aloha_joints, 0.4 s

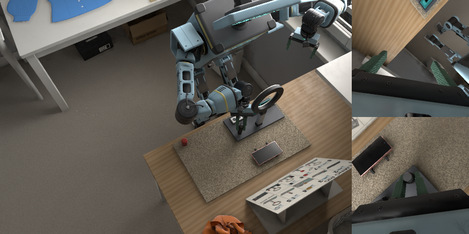R joints 111 35 -95 128 -133 106 120, 475 -173 835, 50 -30 -81, -51 -86 0, 23. L joints 142 59 -77 132 -61 104 -162, 342 239 1040, 0 0 -100, -86 -50 0, 110. Torso joints 350. Base. Camera 1033 -762 2267, -47 20 -86, 48 88 -5
[2.478, 1.025, -1.352, 2.304, -1.065, 1.821, -2.821, 1.00, 1.939, 0.611, -1.655, 2.228, -2.325, 1.852, 2.100, 0.21, 0.350, 0.000, 0.000, 0.000]

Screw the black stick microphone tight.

[2.478, 1.026, -1.352, 2.304, -1.065, 1.821, -2.822, 1.00, 1.935, 0.614, -1.657, 2.229, -2.330, 1.853, 2.103, 0.32, 0.350, 0.000, 0.000, 0.000]
